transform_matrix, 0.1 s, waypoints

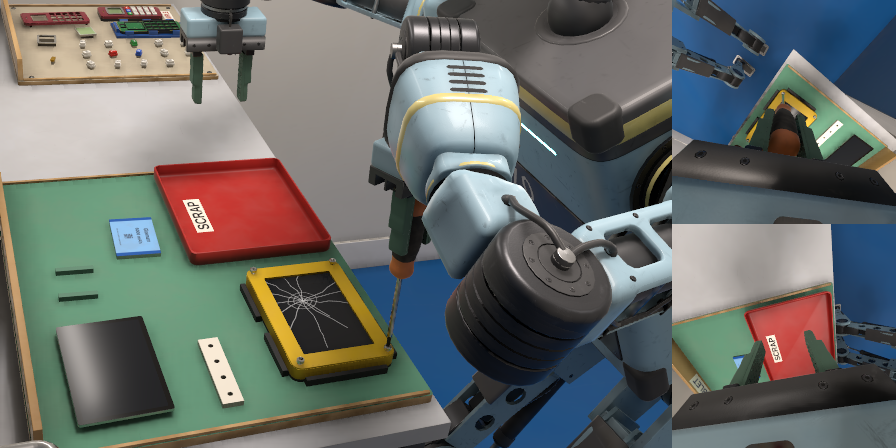R 418 -374 165, -2 -1 -100, -100 0 2, 56. L 323 76 193, -3 4 -100, 91 41 -1, 29. Base. Camera 758 813 708, -36 -78 -52, -93 35 13
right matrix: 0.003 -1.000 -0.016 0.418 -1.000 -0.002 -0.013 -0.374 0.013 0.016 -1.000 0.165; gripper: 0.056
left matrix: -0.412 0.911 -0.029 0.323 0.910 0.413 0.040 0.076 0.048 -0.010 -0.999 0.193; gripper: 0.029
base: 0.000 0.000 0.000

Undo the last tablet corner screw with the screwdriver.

right matrix: 0.001 -1.000 -0.017 0.418 -1.000 -0.001 -0.005 -0.373 0.005 0.017 -1.000 0.165
left matrix: -0.516 0.856 -0.028 0.322 0.855 0.517 0.037 0.076 0.046 -0.005 -0.999 0.191; gripper: 0.000
base: 0.000 0.000 -0.001
